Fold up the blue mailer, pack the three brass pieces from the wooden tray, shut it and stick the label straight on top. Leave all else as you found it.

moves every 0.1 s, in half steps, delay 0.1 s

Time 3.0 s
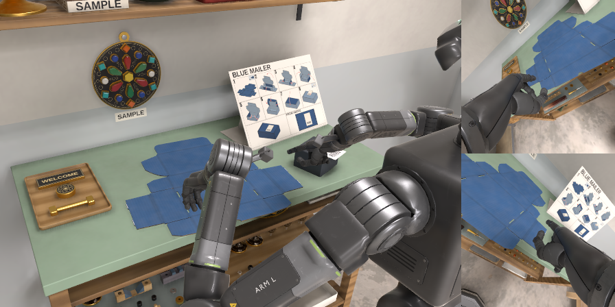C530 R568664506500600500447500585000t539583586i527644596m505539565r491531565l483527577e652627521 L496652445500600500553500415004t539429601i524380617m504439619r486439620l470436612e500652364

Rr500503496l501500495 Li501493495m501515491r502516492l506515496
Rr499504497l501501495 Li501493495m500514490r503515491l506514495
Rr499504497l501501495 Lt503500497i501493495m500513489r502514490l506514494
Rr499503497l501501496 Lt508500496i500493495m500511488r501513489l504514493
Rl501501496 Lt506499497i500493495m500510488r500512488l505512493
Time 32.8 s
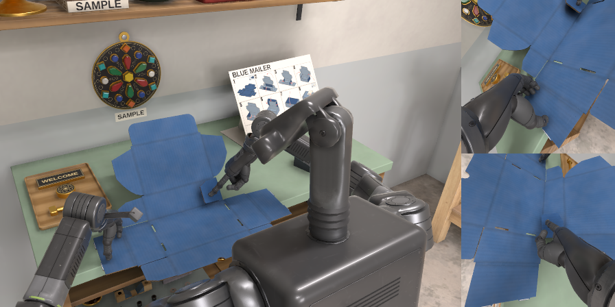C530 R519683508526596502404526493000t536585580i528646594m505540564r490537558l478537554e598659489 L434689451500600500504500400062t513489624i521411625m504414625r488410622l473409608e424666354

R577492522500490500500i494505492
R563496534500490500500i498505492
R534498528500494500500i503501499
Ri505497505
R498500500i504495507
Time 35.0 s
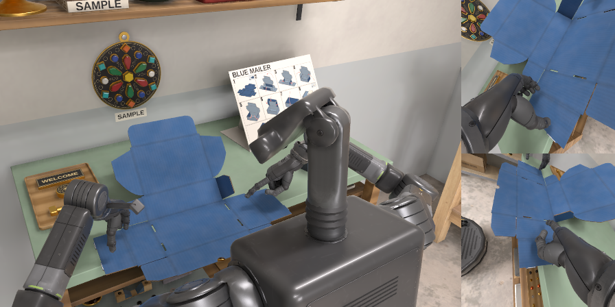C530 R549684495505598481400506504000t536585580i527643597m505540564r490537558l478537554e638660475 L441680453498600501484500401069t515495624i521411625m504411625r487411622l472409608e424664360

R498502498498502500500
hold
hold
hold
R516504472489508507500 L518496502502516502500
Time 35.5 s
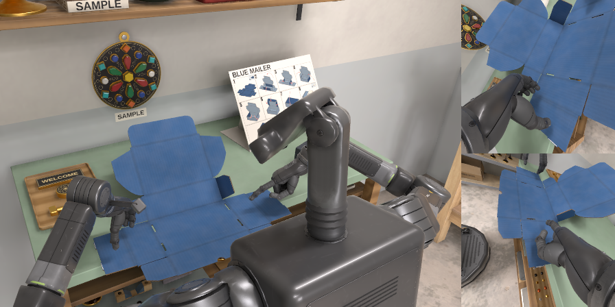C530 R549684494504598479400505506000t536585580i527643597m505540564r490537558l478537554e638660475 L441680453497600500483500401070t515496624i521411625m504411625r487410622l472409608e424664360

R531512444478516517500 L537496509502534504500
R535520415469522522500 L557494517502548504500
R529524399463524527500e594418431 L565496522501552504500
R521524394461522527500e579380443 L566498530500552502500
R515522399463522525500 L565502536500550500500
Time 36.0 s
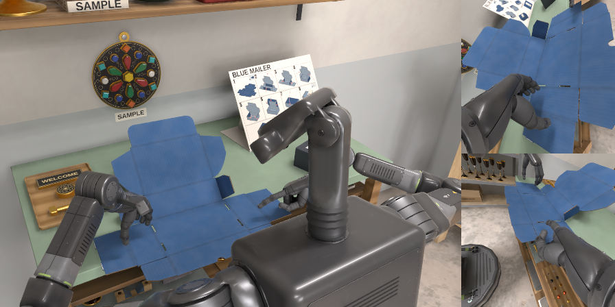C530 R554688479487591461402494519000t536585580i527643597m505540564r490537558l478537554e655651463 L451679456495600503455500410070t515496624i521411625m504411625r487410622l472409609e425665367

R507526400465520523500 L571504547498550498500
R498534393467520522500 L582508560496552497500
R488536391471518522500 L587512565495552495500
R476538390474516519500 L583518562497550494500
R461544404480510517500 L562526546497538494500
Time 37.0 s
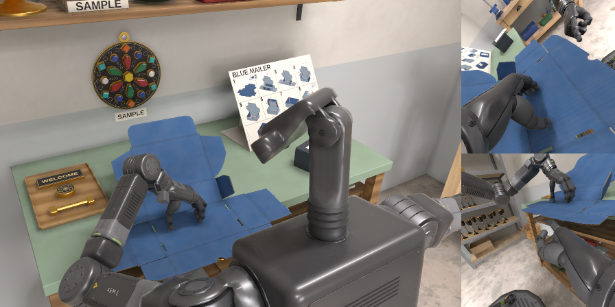C530 R539707436449559437414475546000t536585580i527643597m505540564r490537558l478537554e655661458 L478688476500600501411501453070t515496624i521411625m504411625r487410622l472409609e439667397

R453506524502500502500e455516544
R466502520e470508530
R480500515e480502519 Lt500499500i500499500
Re491500507 Lm500499500
Lt500498500
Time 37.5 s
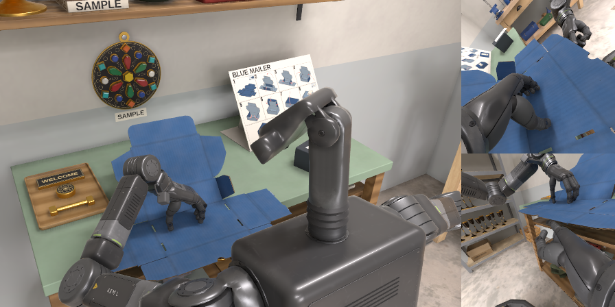C530 R529709440449559437415474545000t536585580i527643597m505540564r490537558l478537554e648663465 L479689476500600501411501453070t515497624i521411626m504411625r488410622l472409609e439667397

Lm499498501
Li499499500
Ri500499501
Ri501498503
Ri501497504
Ri500500501 Li501501500
R500498498i500502498
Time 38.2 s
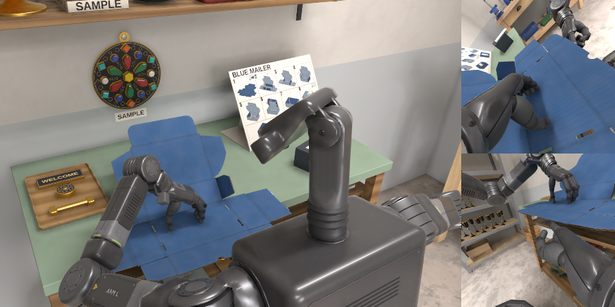C530 R529709440449559437415474545000t536585580i527641600m505540564r490537558l478537554e648663465 L479688476500600501411501454071t515496624i520410626m504411625r487410622l472409609e439668397

Lt500498501
Ri500501498 Lm500498501
Ri500502497
R500498500 Lt500498500m500497500
Ri500504495 L498514498
L498520498
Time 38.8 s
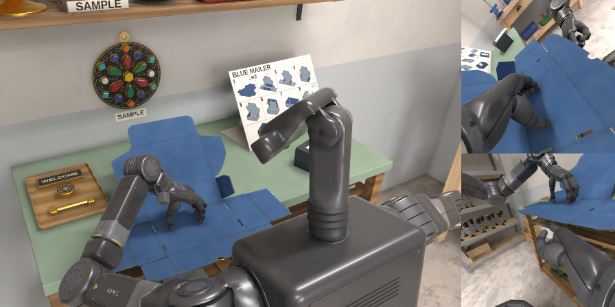C530 R530709440449559437415474545000t536585580i527643598m505540564r490537558l478537554e648663465 L478688476500600501412501453070t515496625i521411625m504411625r487410622l472409609e439667397

L498524496
Ri500500499 L498526496498500498500t500497500
hold
Ri500501499
Ri500503496 Li500499500
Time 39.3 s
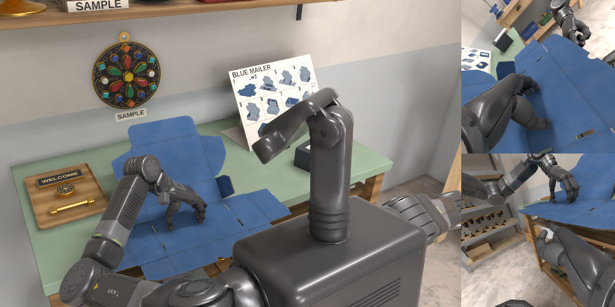C530 R530709440449559437415474545000t536585580i527643598m505540564r490537558l478537554e648663465 L478689476500600501412501453071t515496624i521411625m504411625r488410622l472409609e440667397

Ri500502496
Ri500501499
R498498500i500501498e501504496 Lm499497501
Re505510491 L498528496
Re506514485 Lt500496501
Re506518481 L498530498
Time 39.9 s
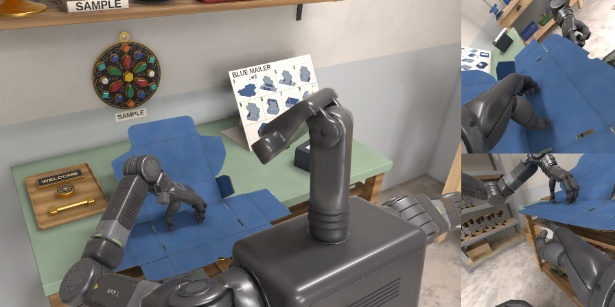C530 R530709440449559438415474545000t536585580i527643598m505540564r490537558l478537554e648665464 L478689476500600501411501454071t515496624i521411625m504411625r488410622l472409609e440668397

Re507520479
Re507524477 Lm500497502
Re507526473 Li500499500
R498486500500500498500e508514481
R500460500499500494500e508486501 L498530496
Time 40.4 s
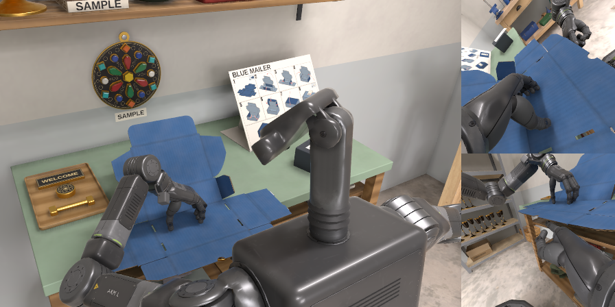C530 R530708440449559437415474545000t536585580i526643598m505540564r490537558l478537554e650669459 L479689476500600501411501454071t515497625i521411625m504411625r487410622l472409609e440668397

R501438504499498490500e505462524 Lt500495500
R498430512500498486500i501505493e500456530 Lm500495501
R493434521504500481500i503505493 L498530496498500498500
R490434530505500477500i505505493 Lt500494500
R487438536507498475500i507505493 L498530496
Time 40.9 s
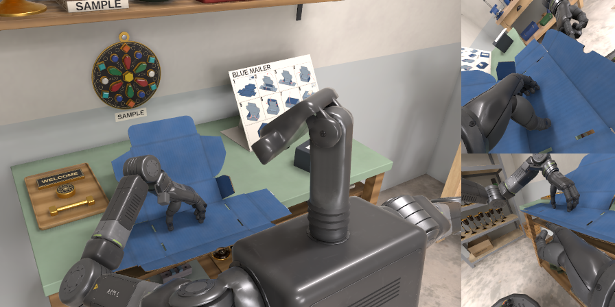C530 R530696441456564437412483544000t536585580i524642599m505540564r490537558l478537554e650663463 L479689476500600502411501453071t515497624i521410625m504411625r488410622l472409609e440668397

R483438542507498473500i509505493 Li500501500
R480448549513494472500i509505493
R481462555521488473500i506505493 Lt500494501
R484474561527480472500i501505493
R486480560529478472500i493506493 Lt500493501m500495502
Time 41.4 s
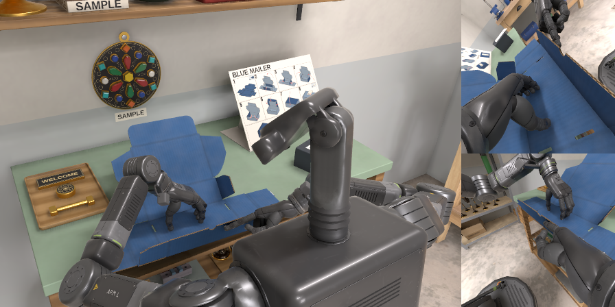C530 R528684453478580444408501538000t536585580i533640601m505540564r490537558l478537554e636662476 L479689476500600502412501453071t515496624i521410625m504411625r487410622l472409609e440668397

R484484561529476472500i487506492l501500500
R485490558529472474500
R487496558529470478500i487506492
R487502558528470480500i487505492
R487506554528470482500i489505492
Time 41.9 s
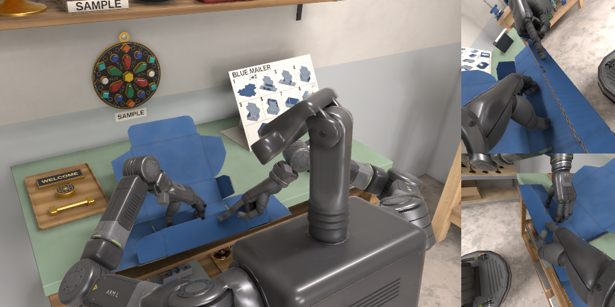C530 R526681467507594465402514517000t536585580i524642599m505540564r490537558l478537554e618658485 L478688476500600502412501453070t515496624i521411625m504410626r487410622l472409609e439668397

R486512548528470486500i495505492
R487516542531472492500i503505493 Lm499495501
R487522540532476496500i508505493
R488522532526484497500i509505493 Lm500495501
R492518519513492494500i504505493
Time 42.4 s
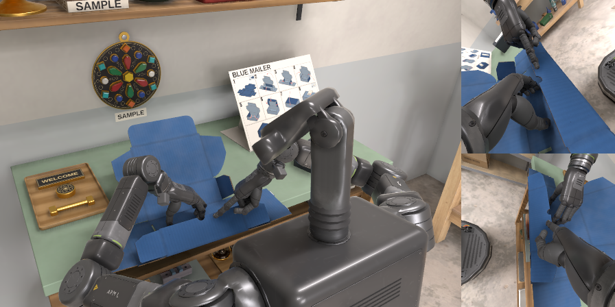C530 R524683479517598494402517497000t536585580i532646594m505540564r490537558l478537554e612656488 L479688476500600502411501453070t514496624i521411625m503411625r488410622l472409609e440668397

Ri494505492
Ri486504494
Ri486502497
R498506500497506494500i486501499
R502494488487514494500i486500501
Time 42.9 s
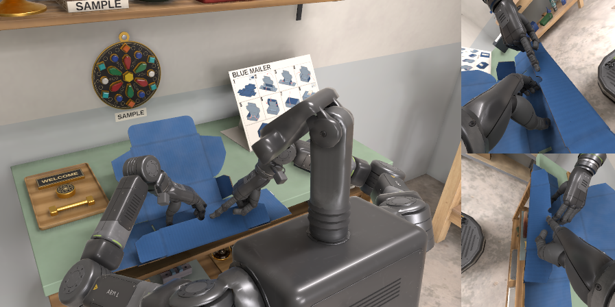C530 R524684480518598499402518494000t536585580i534650587m505540564r490537558l478537554e612656488 L478688476500600502412501453070t515496624i521411625m504411625r487410622l472409609e440668397

R513484472475524495500i486499502
R537484461468534504500i486497503
R566492451465538511500i488495506
R590500450473532508500i495492509 Lm500496501
R605506452482522500500i504488513
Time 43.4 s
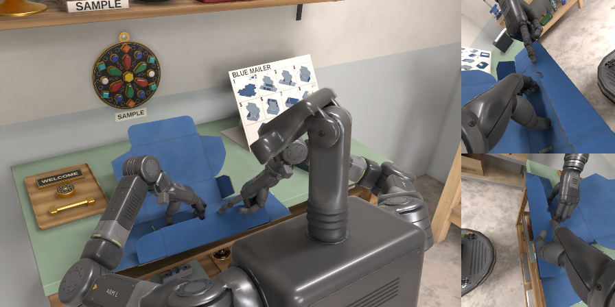C530 R530681472512597478402514510000t536585580i519648590m505540564r490537558l478537554e621657485 L478688476500600502411501454070t515495624i521411625m504410625r487410622l472409609e439667397

R607514466489510493500i513488513
R602520481494502489500i513492507
R582530510496494486500i507503498
R559534535500490488500i499507493
R530520557505486491500i496507493
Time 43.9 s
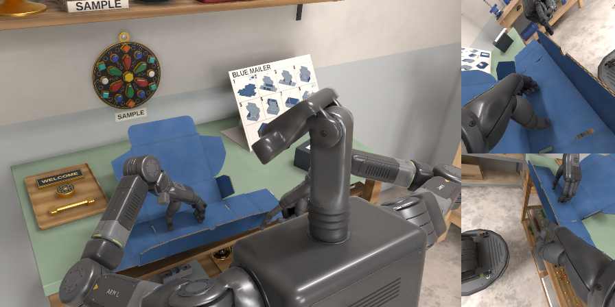C530 R556685466515594470403520516000t536585580i531638602m505540564r490537558l478537554e649647470 L478689476500600502412501453070t515496624i521411625m504410625r487410622l472409609e439668397

R504498566509482493500e476506519
R483484569513476492500
R470482564515472492500i499501499
R461484559515470494500i499502498 Li500499500
R455484554518468496500i498502498
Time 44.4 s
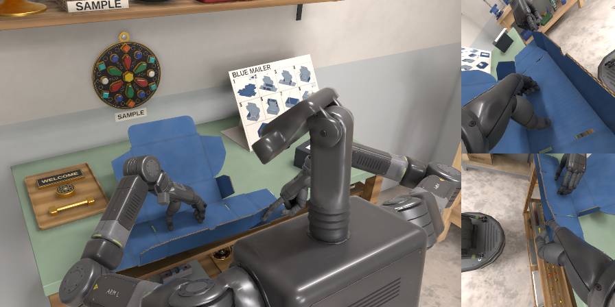C530 R556685482525595483403525500000t536585580i527642598m505540564r490537558l478537554e638651478 L478689476500600502412501453070t515496624i521411625m504411625r487410622l472409609e440667397

R448486551520462499500
R445488541521458503500i497502498
R437492530517458504500
R433496515510462503500 Lm499496501
R431500495504466501500i500502498
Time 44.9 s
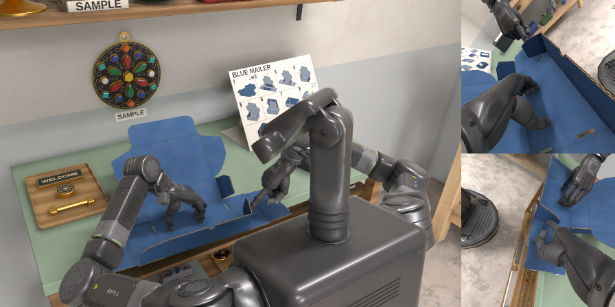C530 R543682494526596506408527472000t536585580i525644597m505540564r490537558l478537554e620654486 L478689476500600502412501453071t515496624i521410625m504411625r488410622l472409609e440667397

R436504476502472502500i502502498
R453506464502480502500i504501498
R475508463500488500500i505503495 Li500501500
R510500501500504500500i505504493
R541492539498520500500i503505493
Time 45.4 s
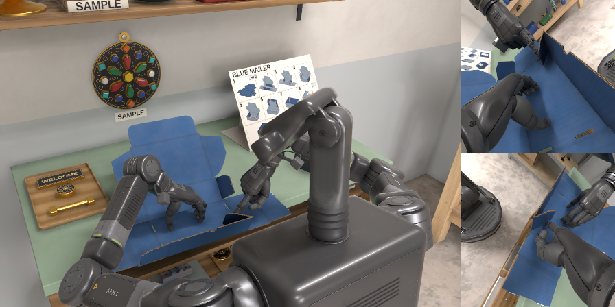C530 R531683488524596512415527455000t536586580i528644596m505540564r490537558l478537554e611656488 L478689476500600502411501454070t515496624i521410625m504410625r487410622l472409609e440667397

R568492542496534502500i501505492e577482484
R581500516492542503500i498504493e595482472
R577506484483546506500i497499500
R564508465471548512500i498498502
R557516454464548517500i499499502
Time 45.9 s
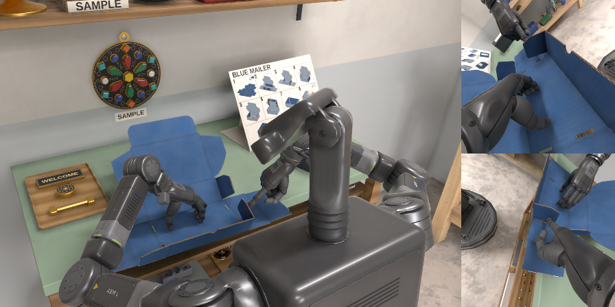C530 R548683491522597497404521483000t536586580i528647593m505540564r490537558l478537554e634652480 L478689476500600502411501454070t515496624i521411625m504410625r487410622l472409609e439667397

R552522451462546519500
R546532448461542525500i500501498 Li500499500
R537542445462538531500i500499500 Lm500496502
R535546441462536535500
R531548442462536535500i500502497
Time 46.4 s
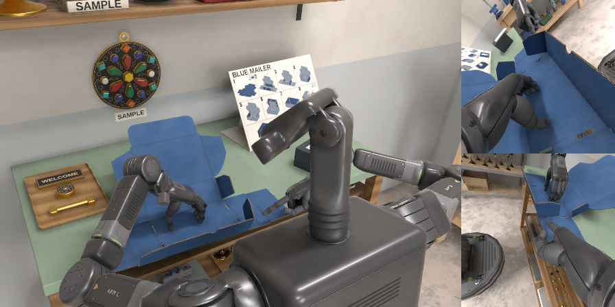C530 R559690476494592461401500516000t536586580i527643598m505540564r490537558l478537554e659639462 L478689476500600502411501454070t515496624i521411625m504411625r488410622l472409609e439668397

R516558456464536535500 Lt500493500
R500568470468534532500
R483566492473528528500
R471556510479522523500
R463530529488516516500
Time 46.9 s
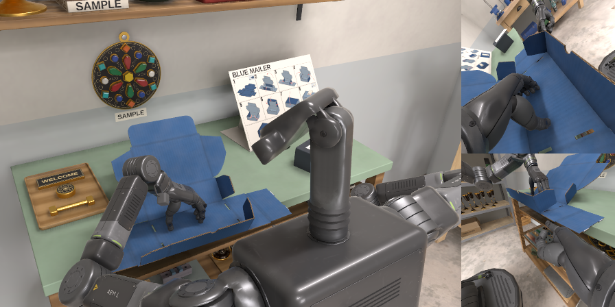C530 R560704467458572445412483544000t536586580i527643598m505540564r490537558l478537554e661637459 L478689476500600502411501453071t515496624i521410625m504411625r487410622l472409609e439668397

R462506537 Lt500492501
R474472534500500500500 Li500501500
R485446524503494496500
R491436521513484490500i501505493
R485438526524476485500 Lm500495501
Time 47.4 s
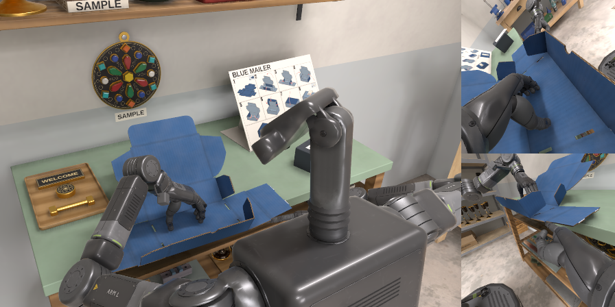C530 R554702474454569444414481548000t536585580i526643598m505540564r490537558l478537554e659641460 L478688476500600502411501453070t515496624i521411625m504411626r488410622l472409609e439668397

R480448535534470483500
R477458539538470485500i504505493
R475468544539468487500i505505493e464524537
R473472544539468489500i505505493
R471474544539466491500i504504493
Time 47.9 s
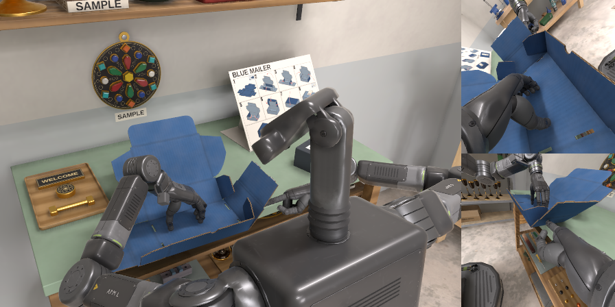C530 R550690484477589459403483518000t536585580i528646594m505540564r490537558l478537554e652645468 L478688476500600502412501453070t515496625i521411625m504411625r488410622l472409609e439668397

R471476542539466491500i502504492
R467478543538464495500i499505492
R463482543536464501500i495505492
R461484541535464504500i493505492
R466486535529470502500i493505492 Lt499492500m499495501
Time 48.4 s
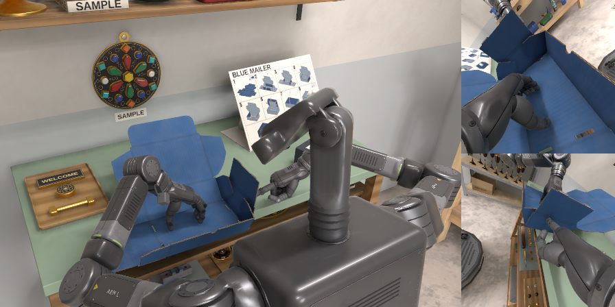C530 R543686496489598486402487483000t536585580i527648591m505540564r490537558l478537554e639651478 L478688476500600502412501453070t515496625i521411625m504411625r487410622l472409609e439668397

R493496505504494501500
R521510473480522499500i501500499
R537518455464538499500i506496505
R538520451460540499500i512489514
R534526451456538504500i512487516
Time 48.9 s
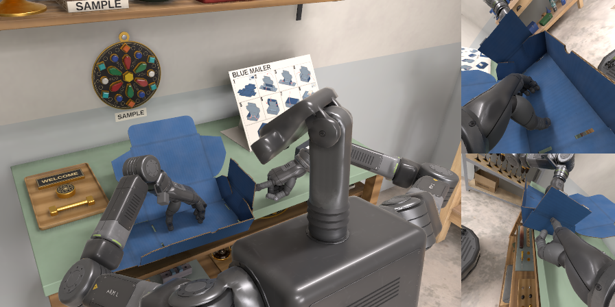C530 R545686493487597479401485492000t536586580i524651585m505540564r490537558l478537554e645649473 L478689476500600502411501454070t515496624i521411625m504410625r488410622l472409609e439668397

R530530450456536506500i512486515
R526530448457536508500i503489511
R527522446461534507500i495495506
R538506437478520501500i487497504 Lt500492500m500496501
R546484432497504492500i492505496
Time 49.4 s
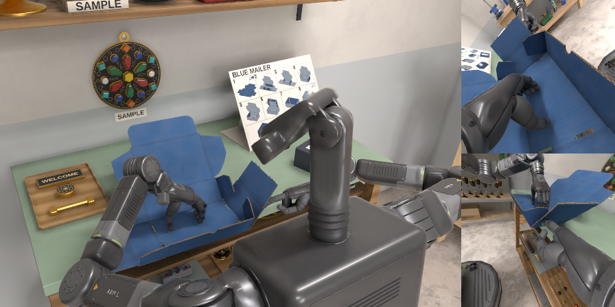C530 R553692479471584453406483528000t536586580i531635605m505540564r490537558l478537554e658639462 L478689476500600502411501454070t515496624i521411625m504410625r487410622l472409609e439668397

R542456436510492485500i498508492
R534432449513488478500 Li500499500
R520410469515486472500i502504496 Lt500492501
R512404484512488470500
R503434496509492479500 Lt500492501
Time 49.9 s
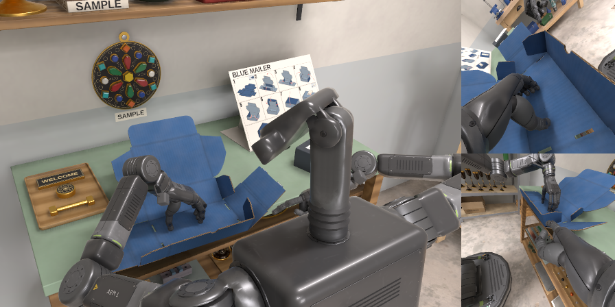C530 R562679466486590459403494522000t536586580i526643597m505540564r490537558l478537554e663627455 L478689476500600502412501453070t515496624i521411625m504410625r487410622l472409609e439668397

R500470502
hold
hold
hold
hold
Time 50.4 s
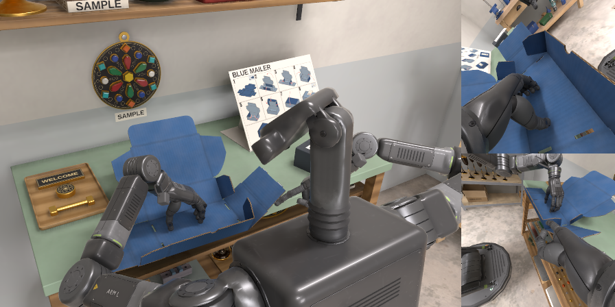C530 R563671466495593462402503518000t536586580i527643597m505540564r490537558l478537554e662629457 L478689476500600502412501453070t515496624i521411625m504410625r488410622l472409609e439668397

hold
R496502502 Lm500497501
R494502503
Lm500497502
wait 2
R459474507505486507500t500473529i496466523m500503532r500501531l501497523 L498500498
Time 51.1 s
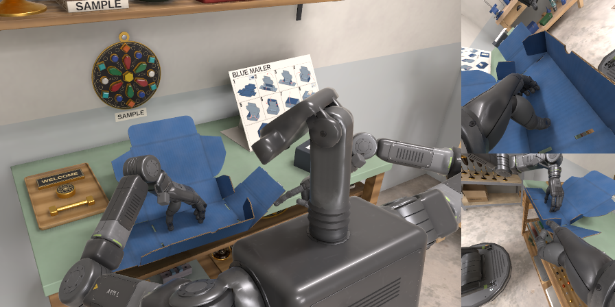C530 R563671466495593462402503518000t536586580i527643597m505540564r490537558l478537554e662629457 L478688476500600502411501453070t515496624i521410625m504411625r487410622l472409609e439668397

R417448515512470515500t482428544i494447529m499543561r497538562l498515548e423592591 L495472495
R392432520516460518500t483429537i495454521m499544553r497552556l494545551e384600616 L478450485498498498500t501497500m501497501
R391436518518460518500t486449515m499538524r498548527l494555528 L451440468500494500500t500505500m500502499
R389450518522462513500t491475501m500519504l497536506 L423456447498490502500t500507499
R384466521525466507500i500498500r500508500l499516498 L407474433496488502500m500503499
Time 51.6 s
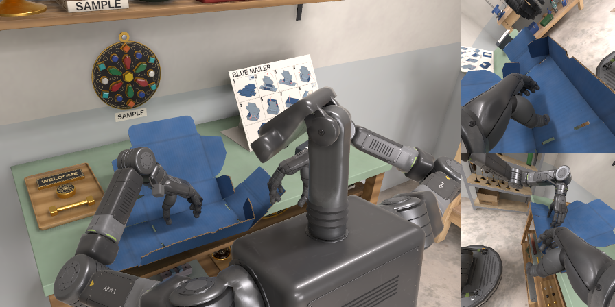C530 R542659471493595471401490492059t520512625i521591625m504581624r487584621l473582610e635648481 L472680472500600500413500451067t515492625i521410625m504409626r487410622l472409609e434663393

R379486528527468503500 L396486431496486502500m500501499
R379500532528470498500 L394490431496486502500t500501500
R383508533530472498500 L397490433495488505500
R387512533530474498500 L397490437495488505500
R403534529526478499500 L395494451495486505500
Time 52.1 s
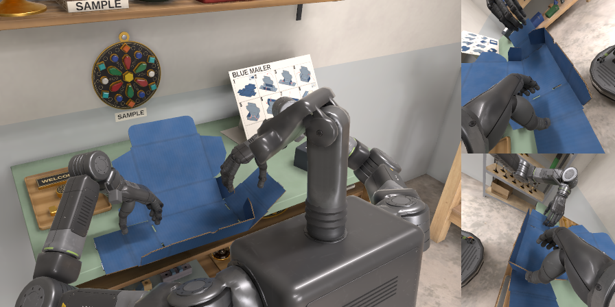C530 R512657479497600493407495463070t515504624i521589625m504589625r487589621l473590609e599648492 L447676455497600497419496442070t515496624i521410625m504410625r487410622l472409609e425660375

R424558524520482497500 L393496469495486505500
R457582514512490500500 L392500490495488507500
R485594506506496501500e505540489 L396500505495488507500
R502594502 L397502511493486507500
R504582499 L401502513493488507500
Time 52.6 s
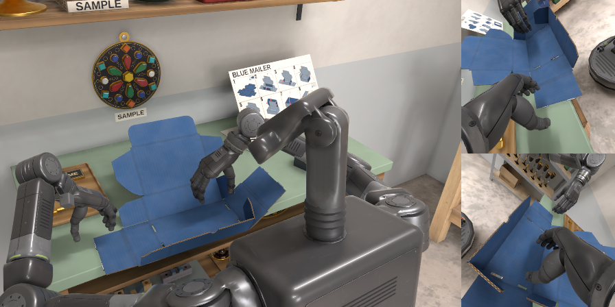C530 R499672484499600505412502453070t515504624i521589625m504589625r487589621l473590609e590653491 L422676450494600493425491434070t515496624i521410625m504410625r488410622l472409609e423656372

R504566499 L417502511495490507500
R502550500 L440500508497492506500
R502534500 L470500504
R504526498 L490498501
R504512499
